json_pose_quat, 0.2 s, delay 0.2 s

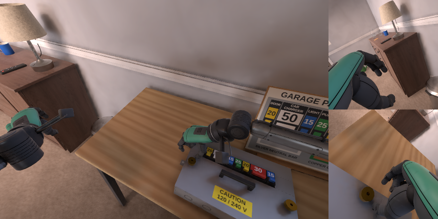R 405 -120 83, 1 1 -100, 51 86 1, 26, tips 15 19 124, 15 76 125, 6 43 74, -10 40 66, -21 39 59. L 467 359 196, 52 17 -84, -57 -66 -48, 48, tips 15 -15 124, 24 -78 125, 6 -78 125, -10 -40 66, -21 -39 60. Base. Camera 123 -5 554, 74 -5 -67, -6 -100 1
{"right": {"position": [0.405, -0.120, 0.083], "rotation": [0.003, 0.267, 0.964, 0.004], "gripper": 0.026, "thumb": [0.015, 0.019, 0.124], "index": [0.015, 0.076, 0.125], "middle": [0.006, 0.043, 0.074], "ring": [-0.010, 0.040, 0.066], "little": [-0.021, 0.039, 0.059]}, "left": {"position": [0.467, 0.359, 0.196], "rotation": [0.183, -0.886, 0.368, -0.215], "gripper": 0.048, "thumb": [0.015, -0.015, 0.124], "index": [0.024, -0.078, 0.125], "middle": [0.006, -0.078, 0.125], "ring": [-0.010, -0.040, 0.066], "little": [-0.021, -0.039, 0.060]}, "base": [0.000, 0.000, 0.000]}

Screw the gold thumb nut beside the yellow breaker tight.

{"right": {"position": [0.375, -0.122, 0.081], "rotation": [0.003, 0.267, 0.964, 0.003], "thumb": [0.015, 0.018, 0.124], "middle": [0.006, 0.044, 0.074], "little": [-0.022, 0.039, 0.059]}, "left": {"index": [0.024, -0.077, 0.125], "little": [-0.021, -0.039, 0.059]}}
